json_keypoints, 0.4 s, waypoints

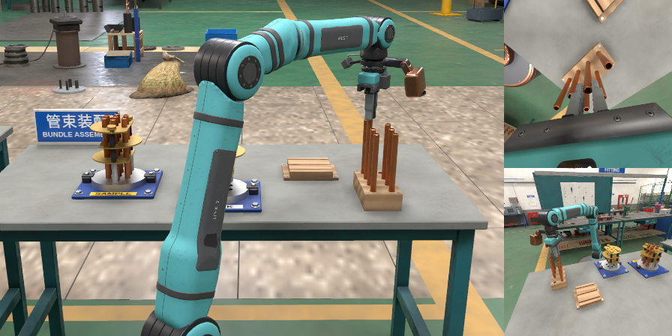R 388 -629 234, 0 0 -100, 66 -75 0, 15. Base. Camera -1176 277 680, 89 -32 -32, -34 -94 0
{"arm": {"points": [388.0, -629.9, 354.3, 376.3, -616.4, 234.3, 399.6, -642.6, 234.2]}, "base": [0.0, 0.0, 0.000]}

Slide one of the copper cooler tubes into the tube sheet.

{"arm": {"points": [424.1, -494.7, 458.8, 418.4, -486.9, 338.8, 431.7, -502.1, 338.9]}, "base": [0.2, -0.1, 0.000]}
